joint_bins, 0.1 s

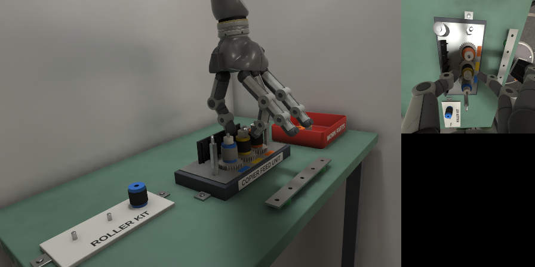R joints -26 42 -48 94 12 74 115, 622 -85 100, -5 -1 -100, -98 -21 5, 40, tips 0 -33 176, 30 123 158, 0 31 178, -30 124 158. Torso joints 687. Camera 180 319 276, 79 -54 -30, -58 -81 -9

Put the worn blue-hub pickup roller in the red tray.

126 126 127 128 127 129 129 68 128 128 128 128 130 127 128 128 128 128 128 128 128
